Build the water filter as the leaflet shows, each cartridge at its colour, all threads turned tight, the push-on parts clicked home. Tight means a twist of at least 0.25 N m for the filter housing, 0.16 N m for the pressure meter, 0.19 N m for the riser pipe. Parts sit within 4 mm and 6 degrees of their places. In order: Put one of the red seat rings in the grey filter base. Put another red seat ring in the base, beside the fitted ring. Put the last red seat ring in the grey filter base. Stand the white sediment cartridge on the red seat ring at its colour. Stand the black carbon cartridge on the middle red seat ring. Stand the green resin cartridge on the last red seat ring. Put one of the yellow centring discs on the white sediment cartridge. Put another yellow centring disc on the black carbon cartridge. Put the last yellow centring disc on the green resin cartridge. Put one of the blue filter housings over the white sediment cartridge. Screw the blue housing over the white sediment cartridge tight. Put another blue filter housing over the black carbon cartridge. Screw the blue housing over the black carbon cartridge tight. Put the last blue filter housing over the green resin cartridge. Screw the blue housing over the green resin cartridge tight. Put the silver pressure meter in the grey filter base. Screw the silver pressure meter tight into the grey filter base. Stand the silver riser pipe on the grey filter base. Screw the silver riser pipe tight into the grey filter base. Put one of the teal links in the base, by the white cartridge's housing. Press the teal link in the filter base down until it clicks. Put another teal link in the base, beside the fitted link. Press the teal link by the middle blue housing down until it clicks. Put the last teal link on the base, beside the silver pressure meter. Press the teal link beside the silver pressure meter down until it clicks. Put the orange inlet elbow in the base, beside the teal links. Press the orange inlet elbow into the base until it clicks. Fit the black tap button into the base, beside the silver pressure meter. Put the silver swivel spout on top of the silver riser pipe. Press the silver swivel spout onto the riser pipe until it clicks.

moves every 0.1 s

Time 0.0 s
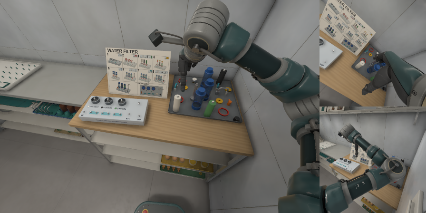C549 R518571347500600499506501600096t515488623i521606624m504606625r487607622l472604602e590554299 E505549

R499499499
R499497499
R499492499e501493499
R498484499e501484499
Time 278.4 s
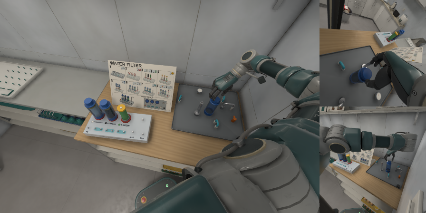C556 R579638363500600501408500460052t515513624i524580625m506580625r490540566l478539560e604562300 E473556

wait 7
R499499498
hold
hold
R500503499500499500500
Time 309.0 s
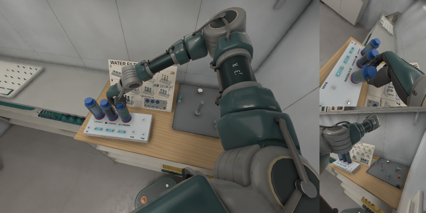C556 R446631343500600500404500526036t515521625i524571626m506572626r490541565l479539560e542543338 E473556

R500500498500517500500t502515496i499496498m500493497r500500497l501500497
R499500499500533500500
R499499500500545500500t502516496i499491498m500490497r500500497l501501497
R499499500501549500500r500500497
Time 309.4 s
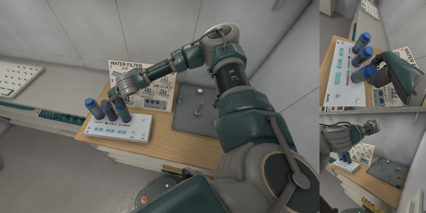C556 R446632343500600499425501567033t515523624i524571625m506572625r491541562l479540556e542551338 E473556

R499499500501551500500l500500498e469518501
R499499500501552500500r499500497l500500498
R499498500500552500500e457513498
R500498500500552500500r500501497l500501498
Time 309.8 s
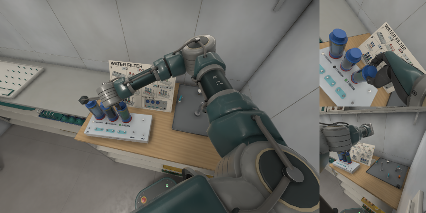C556 R446632343500600499487501599033t515522624i524570625m506571625r490541559l479540554e529558338 E473556

R500498499500552500500e458513494
R500498499501552500500
R500499499500552499500i499493498r499501499l500501498e461512490
R500498498500551499500e462506489
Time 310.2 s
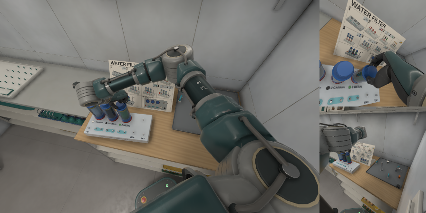C556 R446632343499600499556501583033t515522624i524570625m506571625r490542557l478541551e514563335 E473556

R500498498500537499500
R500498498501518500500t502517496i499493499r500501499
hold
R500498498500500500500
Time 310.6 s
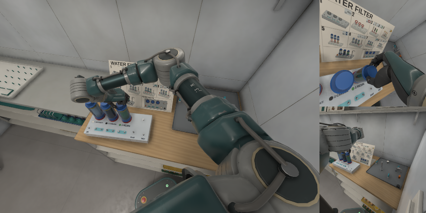C556 R446632343500600500574500567033t516523624i524570625m506571625r490543556l478542551e508565333 E473556

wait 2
Rt501511498i499495499m500494498
Rt500502500i500499500m500498500
Rt500499500i500501500m500501500
R500498498500497500500t500499500i500501500m500501500
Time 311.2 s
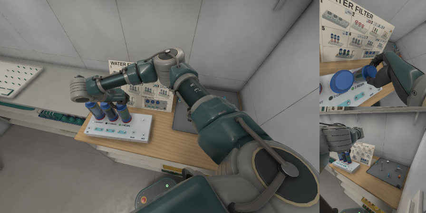C556 R446632343500600500574500567036t516521624i524572626m507573626r490543556l478542551e507565333 E473556

R500499498500480500500t500498500i500502500m500502500e510489505
R500499499500462500500t500498500i500502500m500502500
R500499499500451500500t500494500i500507500m500506500r500499502l500499501
R500500499500449500500r500497503l501498505e534483509
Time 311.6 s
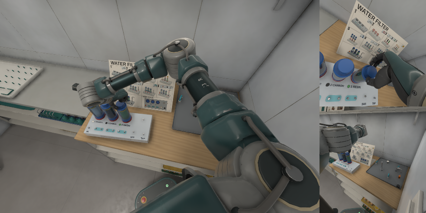C556 R446631344500600499539500592042t516519624i524575626m507576626r490542556l478541551e515559336 E473556

R500501498501448500500r500498506l500499504
R499500498501448500500t499498500r500499504l501498504
R499500498500449500500l500499504e541487504
R500500498500449500500r500500502l501499504
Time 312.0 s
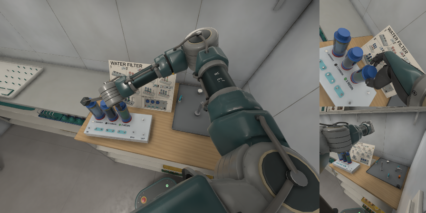C556 R446632343501600500461500592050t515514624i524579626m507580626r490540562l478539557e529553338 E473556

R500499498500448500500r500500502l500501503
R500500497500449500500r500500502l501500502
R500499498499453501500r500500502l500500501e520478498
R500500498499457500500r500500502
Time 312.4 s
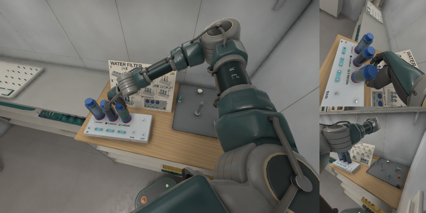C556 R446633342501600500412501547050t515514624i524579626m507580626r490540564l479539560e541548338 E473556

R499498499500467501500r500500502
R498499499500483501500
R499499500500495501500
hold
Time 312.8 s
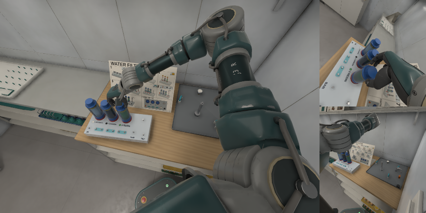C556 R446632343500600500403500525050t515514624i524579626m507580626r490540566l478539560e541542338 E473556

hold
Rt500502500i499497500m500497500
R499499499t500508500i499492500m500491500e501504500
Rt500512500i500487500m500487500e504506500
Rt500511500i500489500m500492500
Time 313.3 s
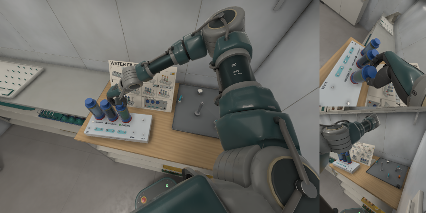C556 R446632343500600500403500526037t515520624i524572626m507572626r490540566l478539560e542542338 E473556

Rt500498500e503504500
R500500498500503500500t500504499i499498499m500496498
R500501498500517499500t501511497i499495498m499493497r500500498l501501498e506519501
R500501499500532499500t502519496i499493498m499491497r500500497
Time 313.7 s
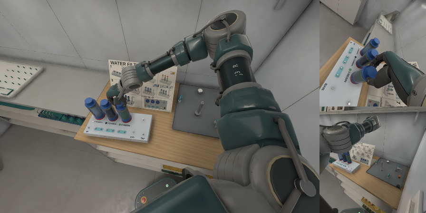C556 R446631343500600500406501533034t514520624i524569626m507570626r490540566l479539559e543545338 E473556

R500500500500543500500i499492498m499490497l501500497
R500500500500548501500r500500497l501500497
R499500500501551501500r500500497e470517501
R499499500501552500500r500500497l500500498
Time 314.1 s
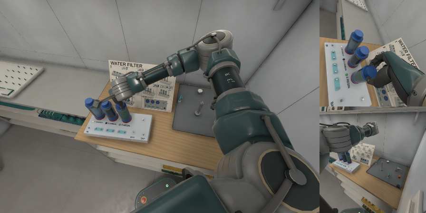C556 R446632343499600499444500583033t515522624i524569626m506570626r490540562l479540556e538556338 E473556

R500499500500552500500r500500497l500500498e458510499
R500500499500552500500
R500499499500552499500t501517496m500491497r500501497l500501498
R500499499500552499500e457516491
